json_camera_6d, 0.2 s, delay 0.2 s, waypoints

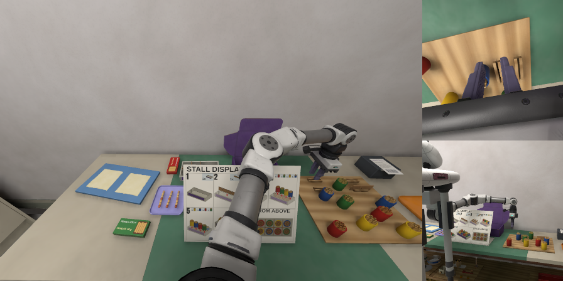R 478 157 650, -1 81 58, 0 -58 81, 25. Base. Camera 1482, 0 -81 -58
{"arm": {"position": [0.478, 0.157, 0.650], "rotation": [-1.000, -0.011, -0.005, 0.002, -0.582, 0.813], "gripper": 0.025}, "base": [0.000, 0.000, 0.000]}

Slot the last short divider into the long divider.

{"arm": {"position": [0.479, 0.158, 0.651], "rotation": [-1.000, -0.014, 0.004, 0.011, -0.588, 0.809], "gripper": 0.025}, "base": [0.000, -0.034, 0.000]}
